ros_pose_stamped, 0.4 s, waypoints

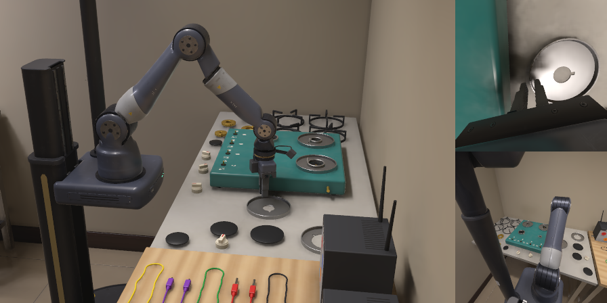R 533 10 866, 0 0 -100, 35 -94 0, 16. Base. Camera 651 -1538 1650, -14 91 -38, 99 15 0
pose: {position: {x: 0.5332, y: 0.0098, z: 0.8657}, orientation: {x: 0.984, y: 0.176, z: 0.001, w: 0.001}}
gripper: {position: 0.0163}
base: {forward: 0.0000, left: 0.0000, turn_left: 0.000}

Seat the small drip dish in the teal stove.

pose: {position: {x: 0.5328, y: 0.0092, z: 0.8553}, orientation: {x: 0.984, y: 0.176, z: 0.001, w: 0.001}}
